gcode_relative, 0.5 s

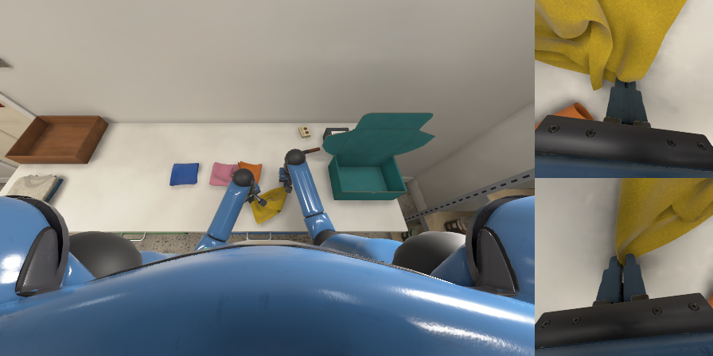R 461 -95 14, -1 4 -100, 0 100 4, 8. L 383 79 13, 2 -3 -100, -59 80 -3, 2. Base. Head 0 63. Camera 92 0 801, 46 0 -89, 0 -100 0

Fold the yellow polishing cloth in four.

T1 G91 G1 X-0.2 Y-0.5 Z13.1 A0.0 B0.0 C0.0 S4.4
T2 G91 G1 X-0.2 Y-0.7 Z13.1 A0.0 B0.0 C0.0 S1.9
